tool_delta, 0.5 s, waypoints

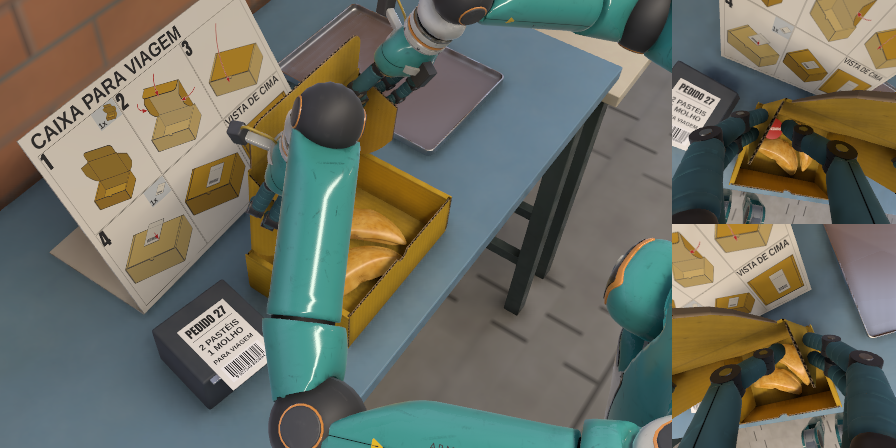R 44 793 850, -45 88 18, 77 28 57, 20, tips 0 -7 145, 12 28 146, -12 33 147. L -76 792 688, -30 88 37, 33 -27 90, 18, tips 0 5 144, 12 -24 146, -12 -35 146. Base. Camera 1013, 0 78 62, 100 0 0

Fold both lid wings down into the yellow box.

R488504499504505499480t500509496i500490498m500489498 L488496498496505502482t500492497i500509498m500510499
